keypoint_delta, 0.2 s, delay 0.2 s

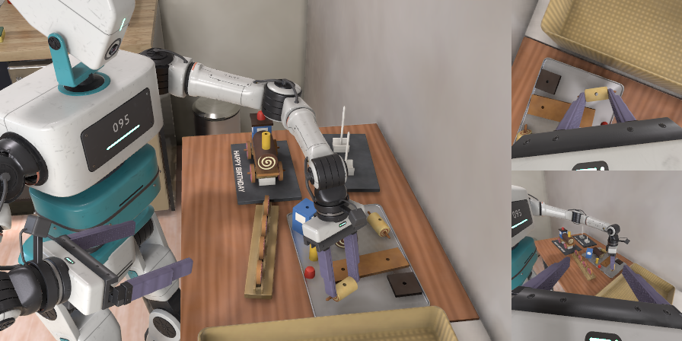R -169 610 609, 63 35 69, 75 -4 -66, 128. L 167 872 763, 16 96 -22, -80 0 -59, 54. Base. Camera 929, -1 60 80, 100 2 0

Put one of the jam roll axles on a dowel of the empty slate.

R500500501500500499500500499 L515468584494497500495499481 B500500500
